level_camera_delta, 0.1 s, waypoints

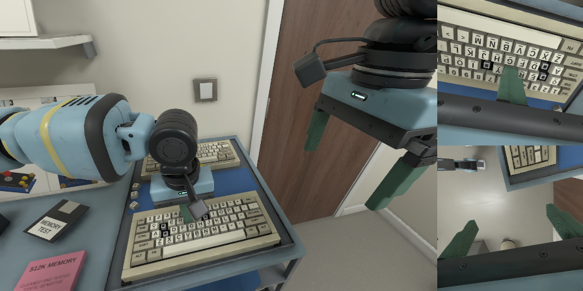R 175 169 190, 0 100 0, -22 0 97, 110. L -68 350 229, 0 100 0, -97 0 -23, 0. Camera 401, 0 57 82, 100 0 0

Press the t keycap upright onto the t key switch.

R499501500500499500500 L500514500500500500500
